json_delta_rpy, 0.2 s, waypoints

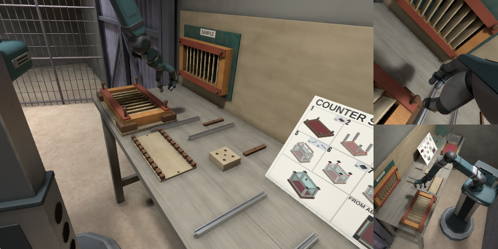R 309 -525 149, 3 -1 -100, 37 -93 2, 29, tips 15 25 124, 24 69 126, 7 69 125. Base. Camera -598 -374 482, 84 -24 -49, -25 -97 3

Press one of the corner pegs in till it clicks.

{"arm": {"position": {"x": 0.0, "y": 0.0, "z": -0.1}, "grip": 0.32, "thumb": {"thumb_x": 32.1, "thumb_y": 19.6, "thumb_z": -6.0}, "index": {"index_x": 2.0, "index_y": 25.6, "index_z": -2.0}, "middle": {"middle_x": 0.0, "middle_y": 20.5, "middle_z": 3.5}}, "base": {"forward": -0.1, "left": 0.0, "turn_left": 0.0}}
